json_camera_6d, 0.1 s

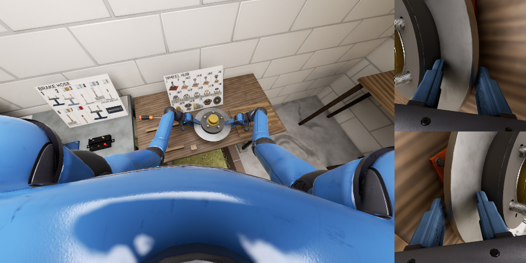R 227 -53 949, -71 27 65, -70 -28 -66, 44. L -9 -54 948, 70 28 65, -71 27 65, 44. Base. Camera 917, 0 -40 -92
{"right": {"position": [0.227, -0.053, 0.949], "rotation": [-0.004, 0.924, -0.383, -0.700, -0.277, -0.659], "gripper": 0.044}, "left": {"position": [-0.009, -0.054, 0.948], "rotation": [-0.004, 0.919, -0.394, -0.711, 0.274, 0.647], "gripper": 0.044}, "base": [0.000, 0.000, 0.000]}

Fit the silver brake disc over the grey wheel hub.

{"right": {"position": [0.242, -0.051, 0.931], "rotation": [0.000, 0.924, -0.383, -0.712, -0.269, -0.649], "gripper": 0.041}, "left": {"position": [-0.032, -0.060, 0.929], "rotation": [0.006, 0.924, -0.381, -0.727, 0.266, 0.634], "gripper": 0.044}, "base": [0.000, 0.000, 0.000]}
